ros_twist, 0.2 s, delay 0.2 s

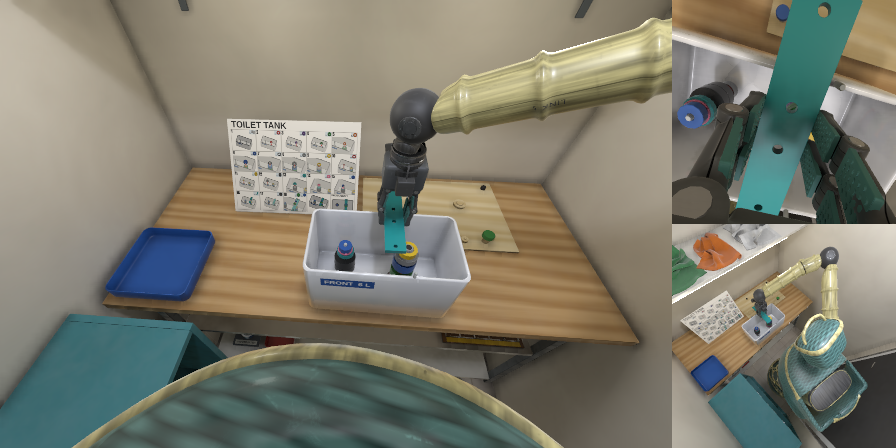R 582 3 241, 0 0 -100, 17 -99 0, 43. Base. Camera 126 20 702, 63 17 -75, 26 -97 0

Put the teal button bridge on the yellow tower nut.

twist: {linear: {x: -0.059, y: -0.073, z: -0.010}, angular: {x: 0.00, y: 0.00, z: 0.00}}
gripper: {position: 0.031}
cmd_vel: {linear: {x: 0.000, y: 0.000}, angular: {z: 0.00}}
